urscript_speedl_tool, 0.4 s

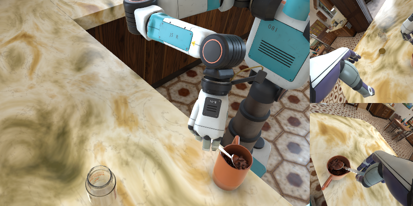R 171 514 361, 15 98 11, -30 15 -94, 7, tips 15 36 122, 23 61 122, 6 56 122, -8 29 64, -17 31 57. L 265 373 126, 0 100 0, 98 0 20, 93, tips 15 10 122, 21 -103 119, 4 -105 123, -13 -106 119, -28 -102 98. Camera 658, 5 73 68, 100 -6 0

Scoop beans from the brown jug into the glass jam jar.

speedl(in_tool([-0.026, 0.001, 0.007, 0.01, 0.34, -0.04]), a=5) # right
rq_move(255) # right
set_thumb([0.000, 0.000, 0.000]) # right
set_index([0.000, 0.000, 0.000]) # right
set_middle([0.000, 0.000, 0.000]) # right
set_ring([0.000, 0.000, 0.000]) # right
set_little([0.000, 0.000, 0.000]) # right
speedl(in_tool([0.001, -0.001, 0.000, 0.00, 0.00, 0.00]), a=5) # left
rq_move(0) # left
set_thumb([0.000, 0.000, 0.000]) # left
set_index([0.000, 0.000, 0.000]) # left
set_middle([0.000, 0.000, 0.000]) # left
set_ring([0.000, 0.000, 0.000]) # left
set_little([0.000, 0.000, 0.000]) # left
